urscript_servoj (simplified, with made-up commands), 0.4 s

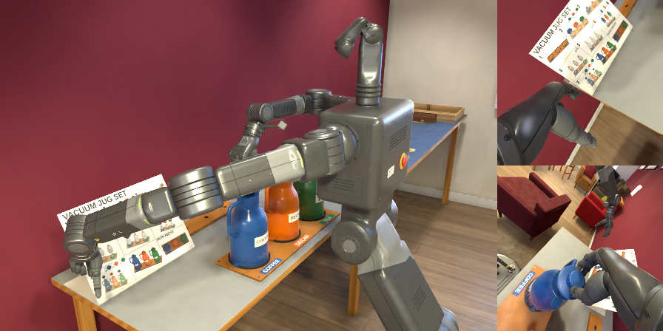R joints 90 27 -89 107 97 -54 -12, 367 50 314, 0 0 -100, 0 100 0, 28, tips 15 24 124, 23 68 126, 5 67 126, -10 43 56, -22 42 51. L joints 81 68 -110 51 145 -48 -73, 485 572 164, 0 0 -100, -86 51 0, 92, tips 15 6 125, 23 -101 125, 6 -100 125, -10 -41 66, -21 -39 59. Torso joints 365. Base. Camera -410 1107 811, 56 -76 -33, -81 -58 -2
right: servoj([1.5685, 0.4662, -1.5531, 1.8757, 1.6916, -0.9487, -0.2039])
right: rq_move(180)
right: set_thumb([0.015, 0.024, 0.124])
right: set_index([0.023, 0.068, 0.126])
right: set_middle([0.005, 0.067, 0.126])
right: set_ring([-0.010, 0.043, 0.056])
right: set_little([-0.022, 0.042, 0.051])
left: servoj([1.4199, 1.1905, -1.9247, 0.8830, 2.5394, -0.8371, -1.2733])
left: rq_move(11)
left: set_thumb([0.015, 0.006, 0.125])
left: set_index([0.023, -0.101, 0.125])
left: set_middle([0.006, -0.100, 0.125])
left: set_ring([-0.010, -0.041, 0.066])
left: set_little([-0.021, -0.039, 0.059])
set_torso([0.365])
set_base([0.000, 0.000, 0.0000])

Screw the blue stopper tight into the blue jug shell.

right: servoj([1.5232, 0.4671, -1.5784, 1.8727, 1.6445, -0.9172, -0.2129])
right: rq_move(219)
right: set_thumb([0.019, 0.065, 0.106])
right: set_index([0.021, 0.047, 0.118])
right: set_middle([0.005, 0.045, 0.116])
left: set_thumb([0.015, 0.007, 0.124])
left: set_index([0.023, -0.100, 0.126])
left: set_middle([0.006, -0.101, 0.125])
left: set_ring([-0.010, -0.041, 0.065])
left: set_little([-0.021, -0.040, 0.059])
set_base([0.000, 0.000, -0.0001])
